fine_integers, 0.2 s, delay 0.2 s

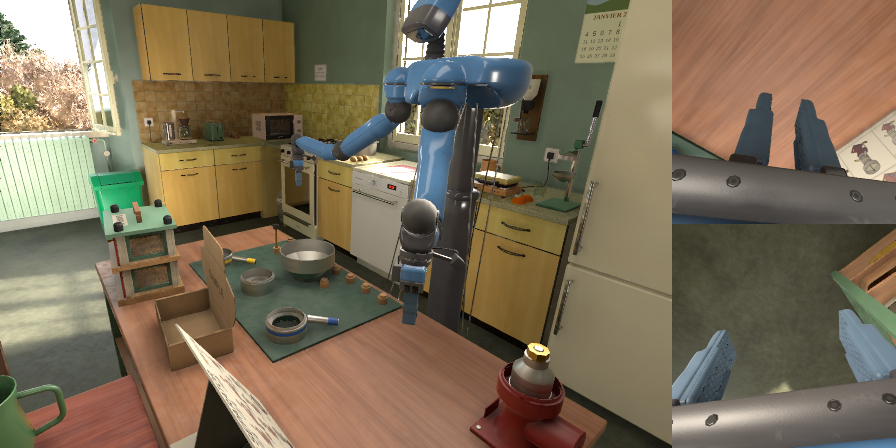R 469 -698 954, 0 0 -100, 0 100 0, 94. L 305 691 978, 5 13 -99, 42 90 14, 23. Base. Camera 586 1398 1453, -15 -93 -34, -99 15 2
46942,-69770,95351,1,-31407,7,9400,30549,69139,97815,6727,30364,2096,2349,0,0,0

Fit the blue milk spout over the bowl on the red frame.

46922,-69773,95365,1,-31412,-7,9400,36025,64244,95799,2207,30804,1193,2349,-10,15,1
